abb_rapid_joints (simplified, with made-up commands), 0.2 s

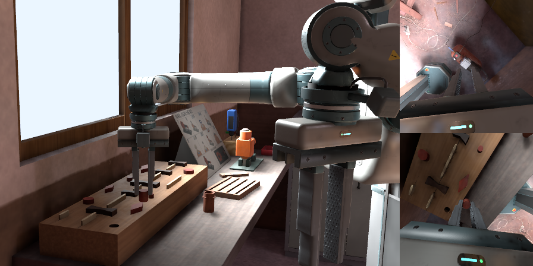R joints 86 38 -85 106 -92 94 -12, 589 -183 161, -1 0 -100, -98 19 1, 23. L joints 88 77 -68 99 93 -110 -53, 504 561 287, 0 0 -100, 97 25 0, 30. Torso joints 689. Base. Camera 809 1059 528, -28 -94 -17, -96 28 2
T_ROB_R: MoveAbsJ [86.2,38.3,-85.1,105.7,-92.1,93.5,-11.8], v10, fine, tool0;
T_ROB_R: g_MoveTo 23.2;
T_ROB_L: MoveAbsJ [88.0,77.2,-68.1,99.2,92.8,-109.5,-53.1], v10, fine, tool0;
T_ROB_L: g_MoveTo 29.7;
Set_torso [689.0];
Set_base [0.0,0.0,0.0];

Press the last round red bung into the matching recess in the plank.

T_ROB_R: MoveAbsJ [86.2,32.0,-85.3,94.9,-93.2,93.1,-16.3], v300, fine, tool0;
T_ROB_R: g_MoveTo 0.3;
Set_base [-0.1,-0.1,0.0];
